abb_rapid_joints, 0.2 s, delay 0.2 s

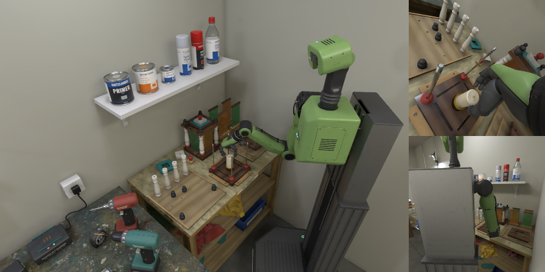R joints 1 12 127 -99 13, 431 -230 127, -11 -7 -99, 97 -21 -10, 48, tips 15 15 125, 24 78 125, 7 78 125, -10 40 66. Torso joints 731. Base. Camera 337 881 1067, 17 -79 -58, -98 -17 -5
MoveAbsJ [1.3,11.8,127.1,-98.7,12.9], vmax, fine, tool0;
g_MoveTo 48.3;
Set_thumb [14.7,14.8,124.5];
Set_index [23.9,78.1,125.2];
Set_middle [6.8,78.0,125.0];
Set_ring [-10.0,40.0,65.7];
Set_torso [730.7];
Set_base [0.0,0.0,0.0];

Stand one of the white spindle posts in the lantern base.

MoveAbsJ [4.0,12.2,129.8,-104.1,13.2], vmax, fine, tool0;
g_MoveTo 48.5;
Set_thumb [14.8,14.4,124.5];
Set_index [23.8,78.1,125.2];
Set_middle [6.8,78.1,125.0];
Set_ring [-10.0,39.9,65.6];
